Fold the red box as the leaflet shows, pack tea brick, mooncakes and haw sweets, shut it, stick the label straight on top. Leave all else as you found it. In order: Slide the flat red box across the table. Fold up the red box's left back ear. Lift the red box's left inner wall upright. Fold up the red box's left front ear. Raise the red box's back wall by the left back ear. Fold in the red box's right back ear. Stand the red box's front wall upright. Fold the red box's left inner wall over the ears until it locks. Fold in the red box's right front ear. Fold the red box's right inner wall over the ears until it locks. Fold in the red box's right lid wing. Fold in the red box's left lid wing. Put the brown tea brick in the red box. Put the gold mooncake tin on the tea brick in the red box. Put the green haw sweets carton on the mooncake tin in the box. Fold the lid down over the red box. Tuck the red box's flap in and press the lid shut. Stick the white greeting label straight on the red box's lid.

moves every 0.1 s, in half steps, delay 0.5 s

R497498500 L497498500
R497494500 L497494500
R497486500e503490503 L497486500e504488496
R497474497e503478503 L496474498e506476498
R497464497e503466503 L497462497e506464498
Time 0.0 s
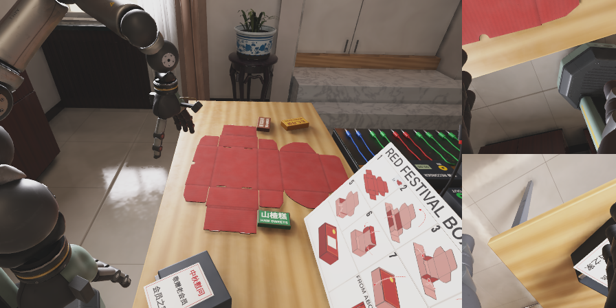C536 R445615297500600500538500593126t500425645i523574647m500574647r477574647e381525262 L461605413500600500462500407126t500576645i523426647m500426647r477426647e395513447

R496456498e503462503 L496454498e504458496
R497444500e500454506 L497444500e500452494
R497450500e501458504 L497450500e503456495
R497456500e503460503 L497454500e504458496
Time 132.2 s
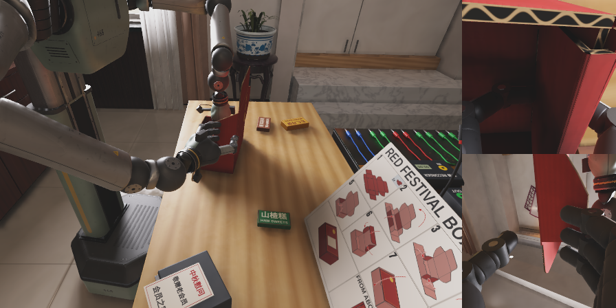C536 R497602412549512586414495550042t500469645i523529647m500529647r477528647e409539330 L496644487509599509517490598004t500513627i523397628m500491628r477400631e488535542

R440502532458480513500t500496500i500504500m500504500r500504500 L501488504499502501500t500503500i500504503m500498499
R451506538457484514500t500499500i500501500m500501500r500501500 L500482503496502501500t500501499i500497497m500499499
R480514553454488514500t500496500i500504500m500504500r500504500e603468523 L499480501493500501500t500505500m500495500r500495496
R506520567448490514500t500499500i500501500m500501500r500501500e660456551 L499478501490500501500t500502500m500497501r500493494
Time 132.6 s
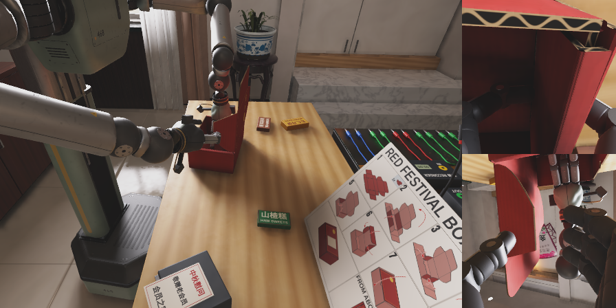C536 R483602417536541584408500539046t500467645i523531647m500531647r477531647e398531327 L497644487508599508517491598007t500515628i523397629m500489629r477401632e488535543

R520524573450492513500t500496500i500504500m500504500r500504500e681454580 L500478503490500501500t500504501i500499499m500494502r500493494
R522526576450494513500t500499500i500501500m500501500r500501500e679468603 L499474501489500502500t500502501m500497502r500497497
R519526576448494511500t500495500i500504500m500504500r500504500e672488631 L499450501486500502500t500505501m500494502
R514524573453494510500t500493500i500506500m500506500r500507500e649502644 L499428501481502503500t500502501m500498501
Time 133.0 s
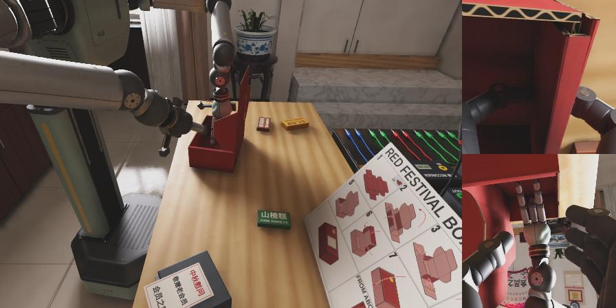C536 R471604424520568570404500527051t500465645i523534647m500534647r477534647e400527327 L497641488508600505518494598010t500517628i523400631m500488628r477404635e487533546

R506512549470496505500t500490500i500509500m500509500r500509500e587504599 L498426504474502504500t500504501m500495501
R500502518 L498436510469502504500t500507501m500493500
L498446510467502505500t500506500
L501454510467502505500
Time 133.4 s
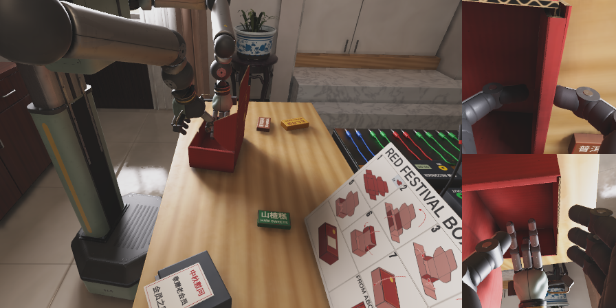C536 R476610438509591541402500521056t500463645i523536647m500536647r477536647e436518342 L497635487506600497518502598019t500520628i523397629m500483630r477398630e486530553

L501474507479502503500
L500492503
hold
hold
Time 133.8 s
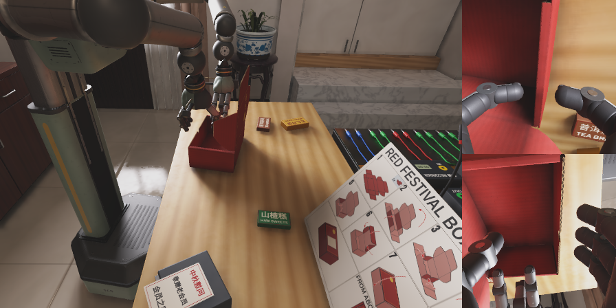C536 R477612446504597523402500519072t500454645i523544647m500544647r477544647e456518362 L497621489504597477519522596030t500525629i523397629m500477631r477398629e480525569

hold
hold
R494498500 L496498501
R493498498
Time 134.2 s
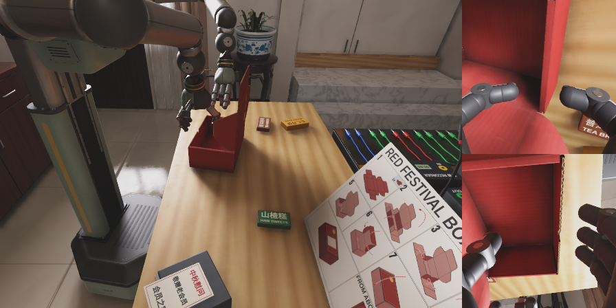C536 R477612446505597524402500519074t500453645i523545647m500545647r477545647e456518361 L497616490501594465520534592036t500528629i523397629m500474630r477398629e472525581

R496498498
L497498497
hold
hold
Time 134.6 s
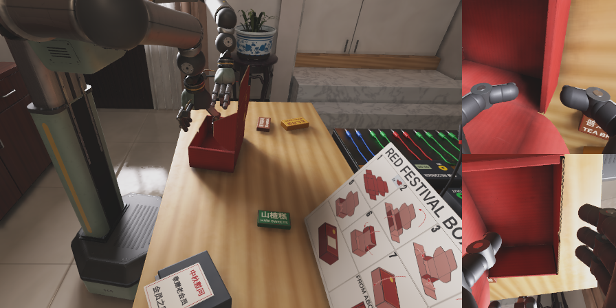C536 R477612446505597524402500518074t500453645i523545647m500545647r477545647e456518361 L497616489501594465520534592036t500528629i523397629m500474630r477398629e472525581

Lt500501502i500501501m500498502
Lt500510510i500507506m500489509r500506505
Lt500527517i500517512m500472516r500517512
Lt500538515i500524515m500460514r500524515
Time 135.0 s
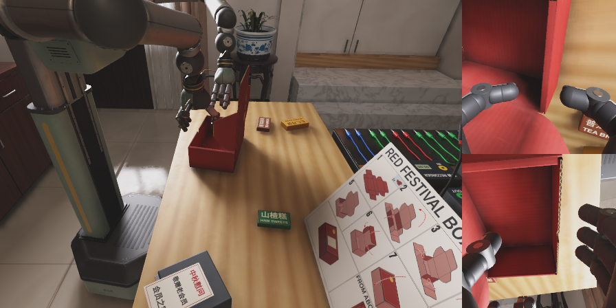C536 R477612446505597524402500518074t500453645i523545647m500545647r477545647e456518361 L497616489501594465520534592036t500528629i523397629m500474630r477398629e472525581

Lt500539507i500522513m500464507r500523513
Li500514507
Lt500513498r500507503
hold
hold
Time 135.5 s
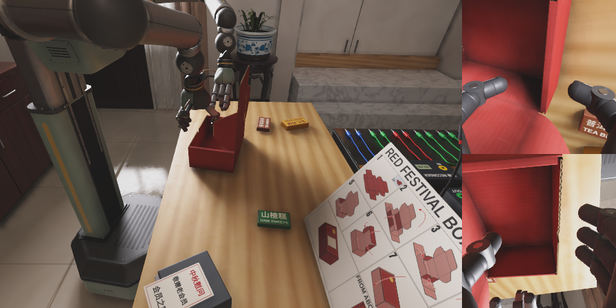C536 R477612446505597524402500518074t500453645i523545647m500545647r477545647e456518361 L497616489501594465520534592069t500543642i523408637m500456644r477407637e472525581

R519518507489500502500t500498500i500503500m500503500r500503500 L498492513492512494500t500499500i500501500m500501500r500501500
R540540515477500504500i500502500m500502500 L497486527484524490500t500494502i500503501m500503501r500503501
R548548524473500505500t500496500i500504500m500504500r500504500 L499486535478528490500t500499500i500501500m500501500r500501500
R545548521473500505500t500498500i500502500m500502500r500502500 L499486535478528490500t500496500i500504500m500503500r500504500
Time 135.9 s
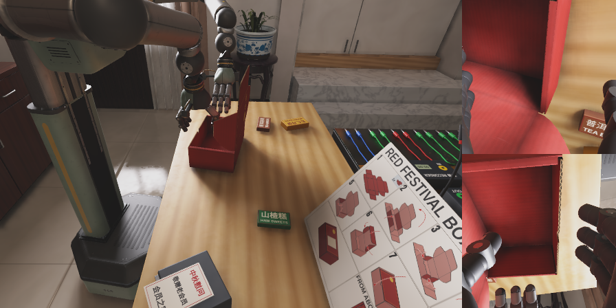C536 R477612446505597524402500518074t500453645i523545647m500545647r477545647e456518361 L497616489501594465520534592126t500575645i523425646m500426647r477426646e472525581

R535556512480500502500t500496500i500503500m500503500r500503500 L498484531479526489500t500497499i500504500m500503499r500504500
R522568504487500501500 L497484527479528489500i500504499m500503499r500504499
R511574498i500502500m500502500 L497484527481528490500t500497499i500504499m500503499r500504499
R506574498 L498486528481528490500t500497500i500504500m500504500r500504500
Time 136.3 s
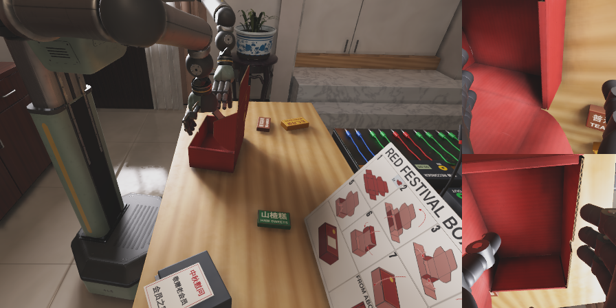C536 R483618447502599513402500518077t500452645i523547647m500547647r477547647e461519370 L497614493501591458532540586126t500573646i523427647m500428647r477428647e468525586

R500560497 L500486530481528490500t500497500i500505500m500505500r500505500
R497538500 L500486530481526490500t500496500i500506500m500505500r500506500
R497520500 L500484530479526489500m500505500e484496515
Re501500504 L500486527481522488500t500496500i500505500m500505500r500505500
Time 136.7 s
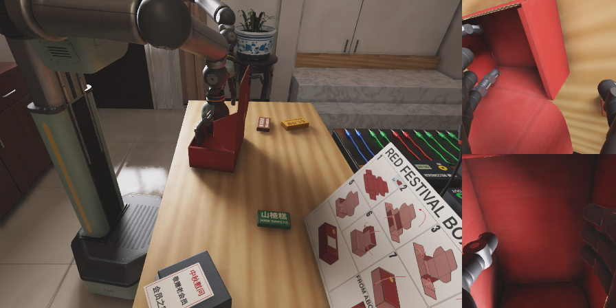C536 R490632450499600500402499518083t500448645i523550647m500550647r477550647e469524387 L497611499497583444552549570119t500569645i523432647m500432647r477433647e458527596

Rt500500499 L507488523483512481500t500494500i500505500m500505500r500505500
L512490519483502478500t500496500i500505500m500505500r500506500
L513490521482498476500t500494500i500505500m500505500r500505500
L513490521482498473500t500497499i500505500m500505500r500505500
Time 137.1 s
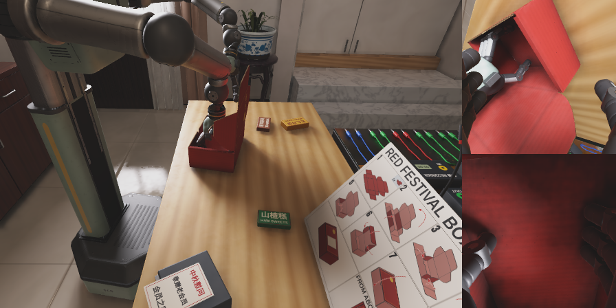C536 R490643450499600500402499518085t500448645i523550647m500550647r477550647e470533390 L497608506491574433568554550110t500565645i523439647m500438647r477439647e451527602

L513490521482498473500t500494499i500505500m500505500r500504500
L514490519480498475500t500497499i500506500m500505500r500505500
L514490519480498475500t500497500i500505500m500505500r500505500
L514492519482498473500t500496500i500505500m500505500r500505500
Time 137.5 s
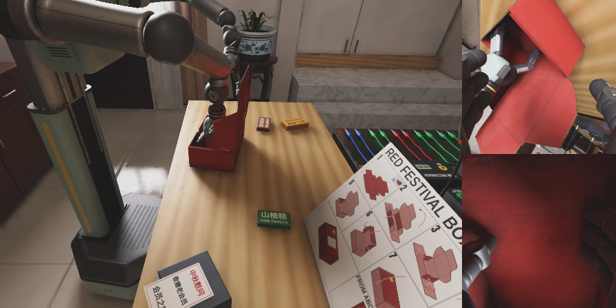C536 R490643450499600500402499518085t500448645i523551647m500551647r477551647e470532390 L499605511495565424579549537099t500560645i523444646m500443647r477445646e444527606

L516490521482498473500i500504500m500505500r500504500
Rt500500501 L516490521480498475500t500494500i500505500m500505500r500505500
L514490519482498476500t500492500i500505500m500505500r500505500
Rr500500499 L516492518483498475500t500494500i500505500m500505500r500505500
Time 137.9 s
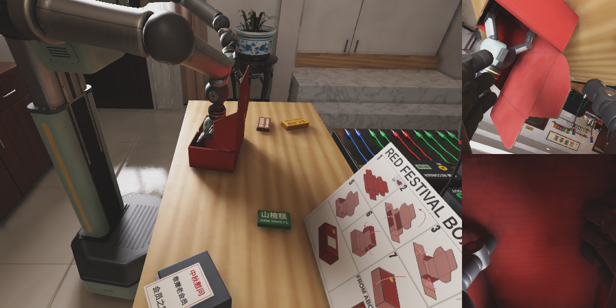C536 R490643450499600500402499518085t500448645i523551647m500551647r477551647e470532390 L503603516508553416587537532088t500555645i523450646m500449646r477450646e435529610

L525494510483496475500t500493500i500504500m500505500r500504500
R497504497 L537496499484494479500t500496500i500505500m500505500r500505500
L555502486488492484500t500494500i500505500m500505500r500505500
Rr500500501 L571504475491488487500i500505500m500505500r500505500
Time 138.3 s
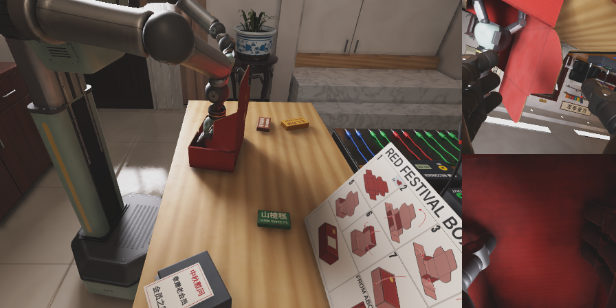C536 R490643450499600500402499518085t500448645i523551647m500551647r477551647e470532390 L507601520518539409593524528078t500551645i523455646m500455646r477455646e431531612

L578506468491488487500t500495500i500505500m500505500r500505500e566530466
Rt500500499 L578506468491488487500t500495500i500505500m500505500r500505500
L578504468491486487500t500495500i500505500m500505500r500505500
L570506470492486488500t500495500
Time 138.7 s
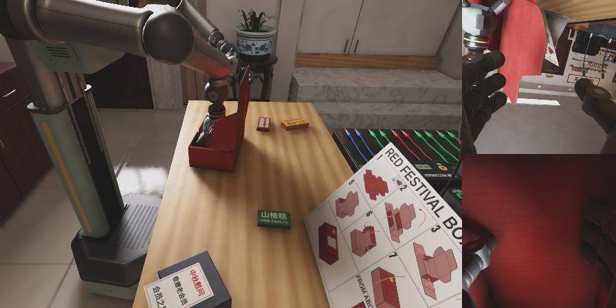C536 R490643450499600500402499518085t500448645i523551647m500551647r477551646e470532390 L514600522526524406595512529066t500545645i523461646m500460646r477461646e432533611

Ri500499500 L541502483495492491500t500495500i500502500
L513500494t500498500
Rt500499500 Lt500492499i500504500m500504500r500504500
Lt500499500i500501500m500501500r500500501
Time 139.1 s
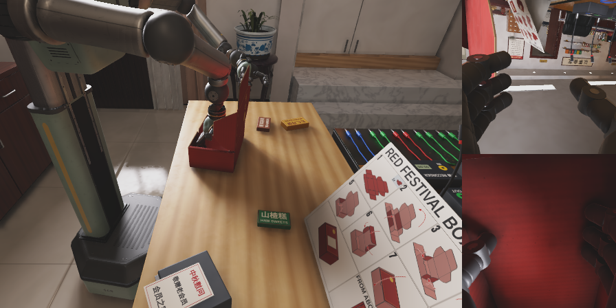C536 R490643450499600500402499518085t500448645i523551647m500551647r477551647e470533390 L532601516535514408593505536056t500539645i523466646m500466646r477466646e445540604

Lt500498500i500501500m500501500r500501500
R497510497t500500501 Li500498500m500499500r500498500
R497514497
R497520497 Lm500499500r500499500
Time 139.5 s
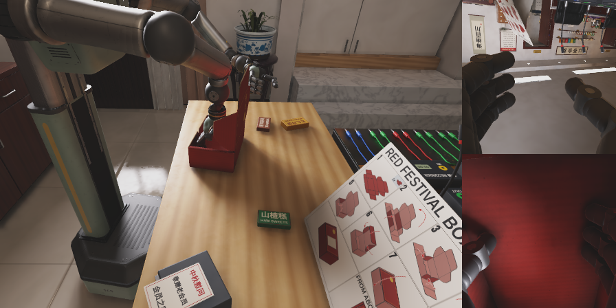C536 R490643450499600500402499518085t500448644i523551646m500551647r477551647e470533390 L540602513540509409591501541049t500535645i523469646m500468647r477469646e451546598

R497522497
R497524497r500499500
hold
Ri500498501m500498501
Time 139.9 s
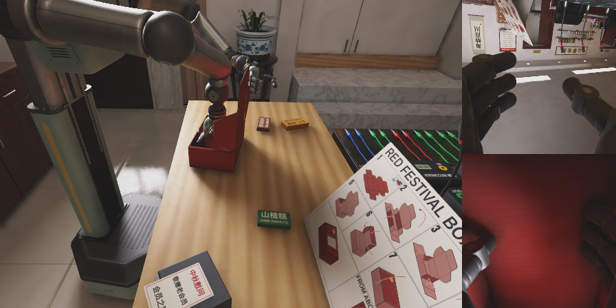C536 R490643450499600500402499518085t500448645i523551646m500551646r477551647e470533390 L539602513540509409591501541045t500533645i523470646m500470647r477469647e451546599

hold
L500498497
hold
R496526498t500499500i500497501r500498501 L499498496
L494498478
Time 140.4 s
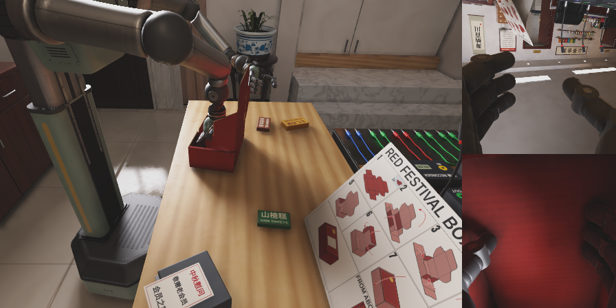C536 R491643450500600500402500518086t500448645i523552646m500552646r477552646e470533390 L539602513540509409591501541046t500533645i523469646m500469647r477469647e451546598

Rr500497501 L485498459
Rt500498501m500497501 L474498456
L467498465499500496500
Ri500497502 L454498482499500490500
Ri500497502 L441498491498500489500
L436500485498500491500
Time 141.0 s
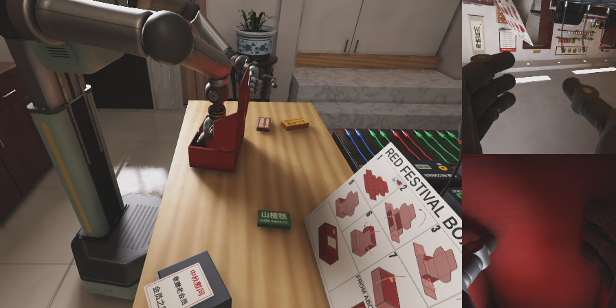C536 R491643450499600500402499518086t500448645i523551646m500551646r477551646e470533391 L539602511541509409591501541046t500533645i523469646m500469647r477469647e451546598

R497526497i500497501 L441500472499502496500
R497524497i500497501 L450500464500510500500m500499500e501492501
L461500462501518504500i500499500
Ri500497501 L471498461501526507500m500500501r500501500
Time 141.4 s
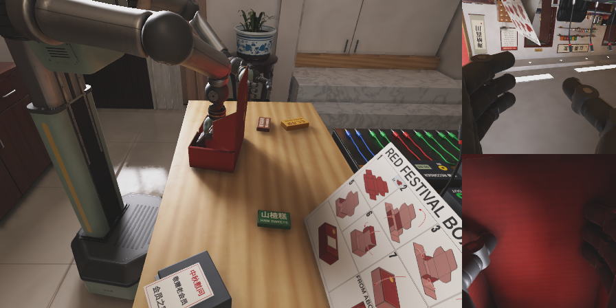C536 R490643450499600500402499518086t500448645i523551646m500551646r477551646e470533391 L531601504541508409591498541045t500533645i523469646m500469647r477469647e450546599

L475500466502530509500t500499500i500501500m500501500r500502500
L483500472502528506500t500498500r500501500
L489500475501526504500t500491498i500504499m500504499r500504499
L493500477500524503500t500481495i500510498m500509498r500508498
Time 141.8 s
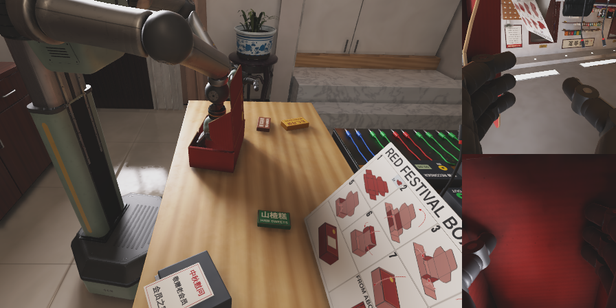C536 R490643450499600500402499518085t500448645i523551647m500551647r477551647e470533391 L519602500538505408592495538045t500533645i523470646m500469646r477469647e446545602

L494500476500524503500t500478493i500512498m500510498r500509498
L493502474503524503500t500474490i500515497m500514497r500512497
L495502473503524503500t500483494i500512498r500509499
L496502471501528501500t500491498m500507499
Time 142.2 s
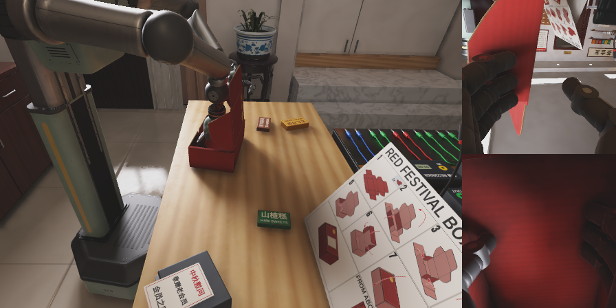C536 R490643450499600500402499518085t500448645i523551647m500551647r477551647e470533391 L513602493519508402598499519042t500532645i523470646m500472646r477472646e451544599

L499500469500534500500t500499502i500504500m500504500r500501502
L501500467500536500500t500506505i500500502m500500502r500497504
Rt500499500 L499500472500532500500t500518508i500491503m500492503r500487506
L501498499501506499500t500521508i500490503m500491503r500487504
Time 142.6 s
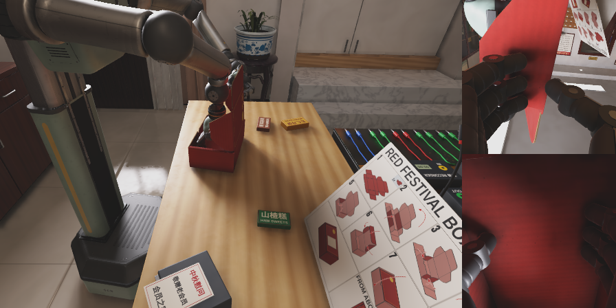C536 R490643450499600500402499518085t500448645i523551647m500551647r477551647e470533391 L511602489500508400600501501011t500512639i523482644m500483644r477484643e457545594

L504496529501478499500t500520508i500494502m500495502r500494502
L504496547501466499500t500519505i500495501m500495501r500496501
Rr500497500 L506496549500464500500t500514503i500498500m500498500r500499500
L509498546500468500500t500514501i500495500m500495500r500496500
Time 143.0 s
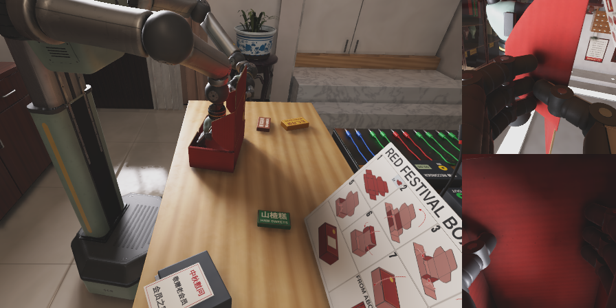C536 R490643450499600500402499518085t500448645i523551647m500551647r477551647e470533391 L510602484477508403597502477000t500504637i523489644m500489644r477490643e466546585

R497526497 L512498543500470500500t500499499i500498500m500498500r500498500
L512496543500470500500t500497498i500496500m500495500r500496500
L510498542501472501500t500498498i500494500m500493500r500494500e463490527
L506500524501484501500m500494500
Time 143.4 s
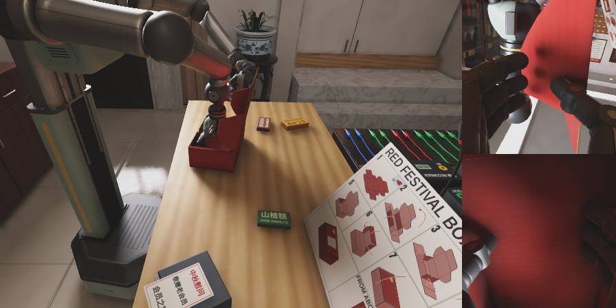C536 R490643450499600500402499518085t500448645i523551647m500551647r477551647e470533391 L510601488485509402599502485024t500523646i523481646m500481647r477480647e462545590

hold
Lt500501500
Rr500498501
hold
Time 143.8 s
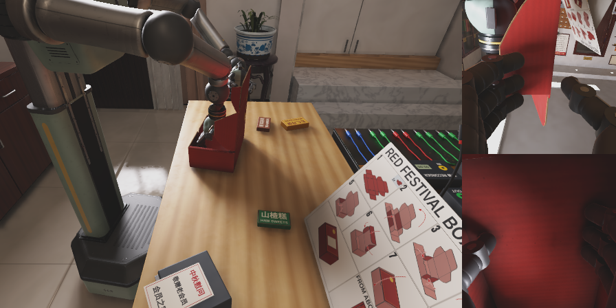C536 R490643450499600500402499518085t500447645i523551647m500551647r477551646e470533391 L513601498509509401600502509035t500530646i523477647m500477647r477477647e451543599

hold
L501500499
Ri500497501 L503500497
hold
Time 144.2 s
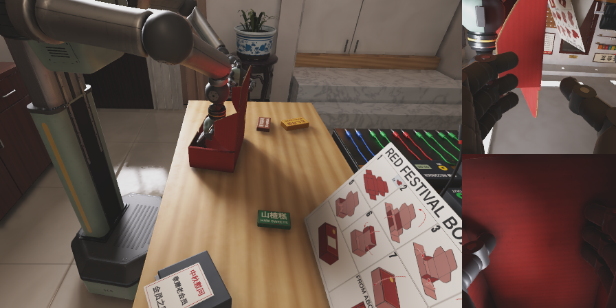C536 R490643450499600500402499518085t500447645i523551647m500551647r477550646e470533391 L514601501516509402599502516040t500530645i523472647m500472647r477472647e448542601

Rt500499501i500497501
Ri500497500
hold
R496502496 L486498515513504499500
R495462494 L458494543537512499500
R495418494i500499500 L434488564552516499500
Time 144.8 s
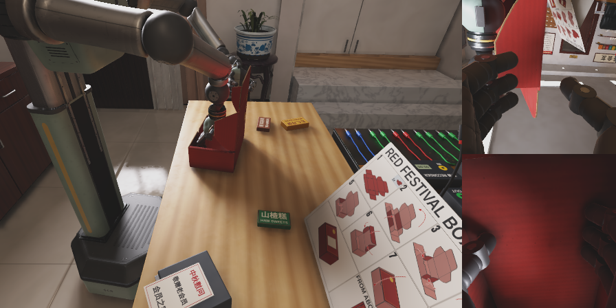C536 R490643450499600500402499518085t500448645i523551647m500551647r477551647e470533391 L514601501515509402599502516041t500530645i523472647m500471647r477472647e448542601

R489392494t500501500i500502500m500501500r500501500 L419484572558518499500
R471402491r500502499 L419486569557520501500
R448416487t500501499m500502499e488442471 L423488570558522502500
R435438475e483444469 L438494563557520501500t500501500i500499500m500499500r500499500
R433454463e478458458 L453496550554518500500
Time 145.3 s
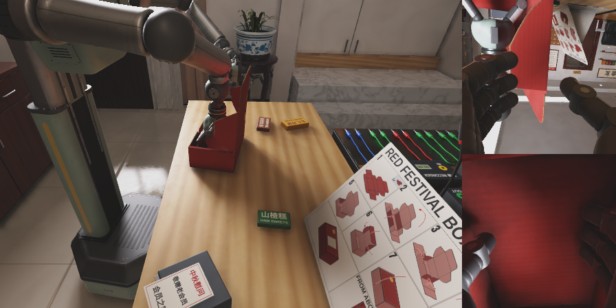C536 R491638449499600500402499518085t500446646i523548647m500549647r477549647e470531389 L509601508511526404599500511041t500530645i523472647m500471647r477472647e444536605

R443472451503500500500t500503500i500499500m500499500r500499500e471480440 L483502526544514501500t500503500i500497500m500497500r500496500
R460486442509502498500t500506500i500497500m500497500r500497500e459494421 L521508500534508499500t500503500i500497500m500497500
R475492442514502498500t500504500m500496500 L544512483527504497500t500503500i500497500
R482490446517502498500t500502500i500499500m500498500r500499500 L550514478524504497500t500504500i500496500m500496500r500496500
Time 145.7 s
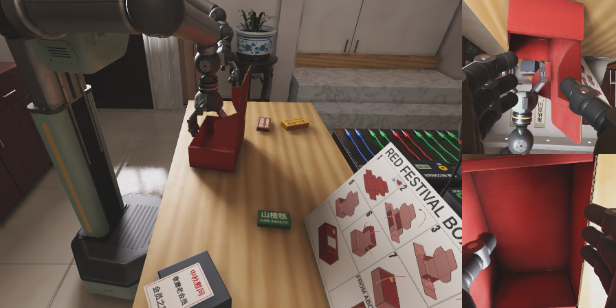C536 R483618447500600500402500518085t500447645i523550647m500550647r477550647e467518383 L492599523499563422600498497041t500530645i523472647m500471647r477472647e429527612

R483486451520502496500t500504500i500498500m500497500r500497500 L550514478524504497500i500497500m500497500r500498500
R483484454520502496500t500501500i500497500m500497500r500497500 L548514479526502496500t500505500i500495500m500495500r500495500
R483484454520502496500t500503500i500495500m500494500r500495500 L547514480524502494500t500503500i500498500m500498500r500498500e576474444
R484486452522502494500i500495500r500495500 L547514480523504496500t500505500i500495500m500495500r500495500
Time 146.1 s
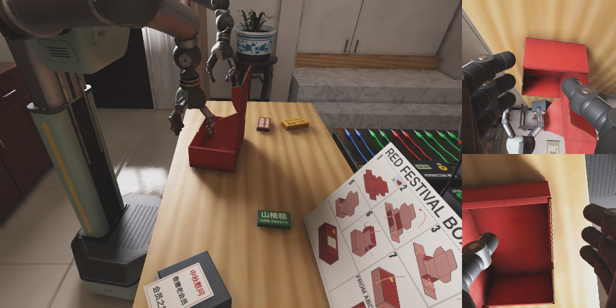C536 R472612437502600505402501519081t500451645i523549647m500549646r477549646e460512369 L492601528494583444599499489045t500532645i523469647m500469647r477469647e434523611

R485486449522502494500t500503500i500495500m500495500r500495500 L548512479523504496500t500503500i500498500m500498500r500498500
R485486449520502496500i500495500m500496500r500495500 L550514478523502496500t500505500i500495500m500495500r500495500
R484486452520502496500t500504500i500495500m500495500r500495500 L549514480523502496500t500503500i500498500m500498500r500498500
R484488455520502496500t500505500i500495500m500495500r500495500 L548516482523504496500t500505500i500495500m500495500r500495500
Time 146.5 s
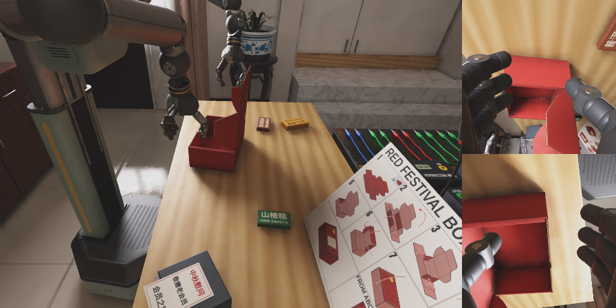C536 R469609427505598519402501521075t500453645i523546647m500546646r477546646e445514349 L503605524495592460599499486053t500536645i523465647m500465647r477465647e451518601

R484486452520504496500t500505500i500495500m500495500r500495500 L548516482526504496500t500503500i500498500m500498500r500498500
R484486452520504496500t500505500i500495500m500496500r500495500 L547514480524502494500t500505500i500495500m500495500r500495500
R483486454520502496500t500505500i500495500m500495500r500495500 L551520482520502496500t500502500i500498500m500498500r500498500
R483486454520502496500t500505500i500495500r500495500 L556534488516502497500t500505500i500495500m500495500r500495500
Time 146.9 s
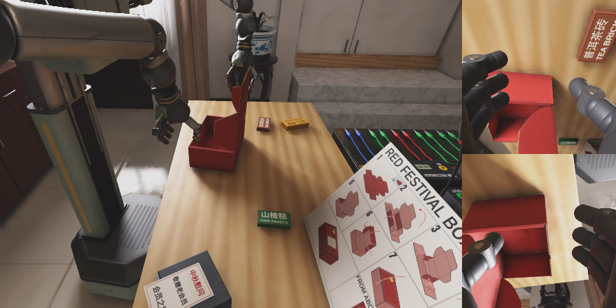C536 R466606416509594534403501523067t500455645i523541647m500540646r477541646e422518334 L514608519497597476599499484061t500540645i523461647m500461647r477461647e466514588

R484486452520502496500t500505500i500495500m500495500r500495500 L563552492t500506500i500495500m500495500r500494500e536524423
R486486454521502497500t500505500i500496500m500496500r500496500 L568564496504500499500i500495500m500495500r500495500
R489488467516502497500t500505500i500497500r500497500 L552552499
R494494484t500505500 L524526500
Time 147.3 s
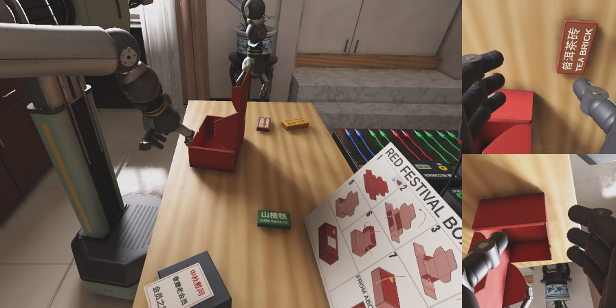C536 R463603406513587548403501525057t500460645i523535647m500535646r477535646e399523327 L526611515499600494598499481068t500544645i523458647m500458647r477458647e477512571

R497498500501500499500i500498500m500498500r500498500
R497498505t500501500i500499500m500499500r500499500
Rt500502500i500499500 L497498503499500499500
Rt500501500i500501500
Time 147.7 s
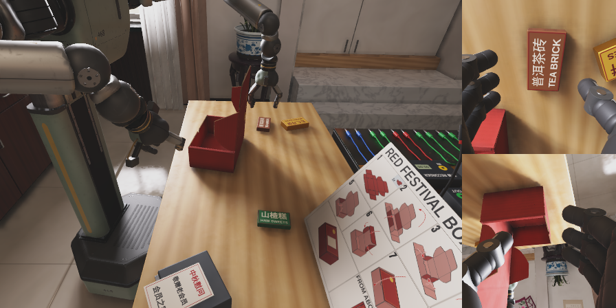C536 R460600396517578560404500527047t500465645i523530647m500530646r477530647e380527326 L540623513499600500598501481078t500549645i523453647m500453647r477452647e485517554

hold
R500500503
hold
hold
